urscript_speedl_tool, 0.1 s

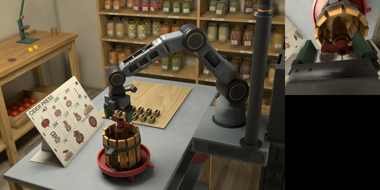R -136 725 1273, -1 100 0, 87 1 -49, 90. Base. Camera 971, -2 44 90, 100 5 0

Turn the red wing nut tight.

speedl(in_tool([-0.210, -0.047, 0.004, 0.01, 0.00, -0.48]), a=5)
rq_move(11)
set_base([0.000, 0.000, 0.00])
